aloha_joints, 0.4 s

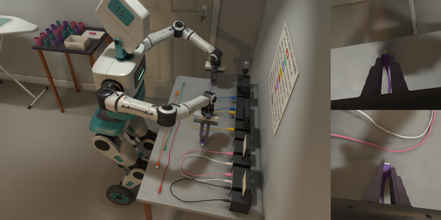R joints 91 15 -104 74 -94 92 -28, 522 -139 35, -1 -29 -96, -100 4 0, 16. L joints 102 49 -122 78 -93 77 -62, 532 438 36, 1 29 -96, 100 -3 0, 16. Torso joints 286. Base. Camera 545 -1128 1159, -17 72 -68, 98 21 -2
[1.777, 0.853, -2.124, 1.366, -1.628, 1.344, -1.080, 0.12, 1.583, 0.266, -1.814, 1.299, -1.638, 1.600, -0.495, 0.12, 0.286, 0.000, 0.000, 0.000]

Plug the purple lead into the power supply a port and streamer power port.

[1.972, 0.981, -2.103, 1.640, -1.626, 1.504, -1.092, 0.00, 1.725, 0.293, -1.774, 1.491, -1.542, 1.692, -0.477, 0.00, 0.285, 0.000, 0.000, 0.000]
